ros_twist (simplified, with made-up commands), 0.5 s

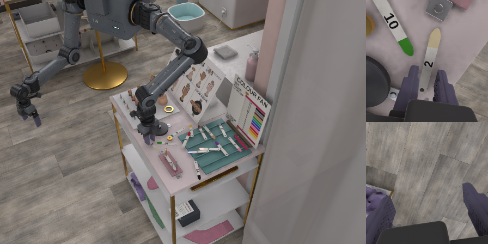R 526 -261 697, 0 0 -100, 0 -100 0, 94. L 389 442 803, 0 0 -100, 97 -24 0, 24. Base. Camera 1297 1164 2097, -60 -36 -71, -51 86 0

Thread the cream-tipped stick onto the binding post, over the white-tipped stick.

right_twist: {linear: {x: 0.000, y: 0.000, z: 0.000}, angular: {x: 0.00, y: 0.00, z: 0.00}}
right_gripper: {position: 0.094}
left_twist: {linear: {x: 0.001, y: 0.001, z: -0.019}, angular: {x: 0.00, y: 0.00, z: 0.00}}
left_gripper: {position: 0.000}
cmd_vel: {linear: {x: 0.000, y: 0.000}, angular: {z: 0.000}}
